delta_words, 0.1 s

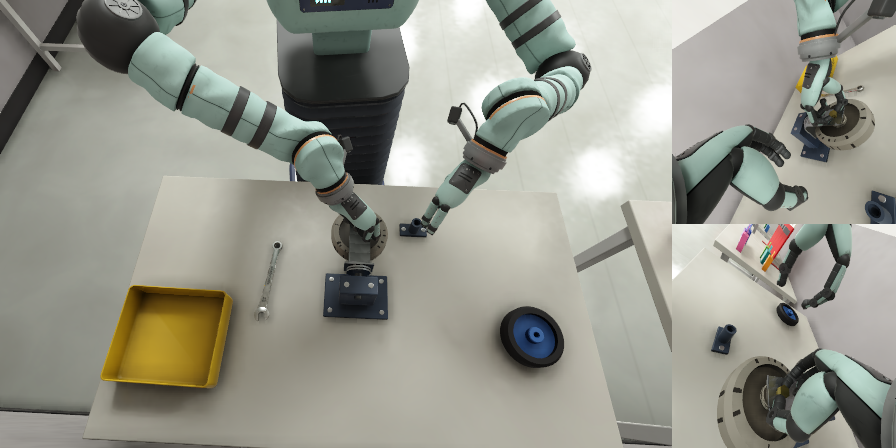R 49 620 283, -1 100 0, 75 1 -66, 2, tips 15 28 89, 15 49 91, 6 36 58. L 180 549 282, -6 99 -8, 60 10 79, 37, tips 13 -15 105, 18 -65 105, 4 -64 105. Base. Camera 720, 1 90 43, 100 -1 0

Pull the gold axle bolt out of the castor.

R right 0 ccw 9 close 2t501504499i501495498m500500497 L right 0 tipaway 0 close 1t500500500i500500500m500501500 B500500500
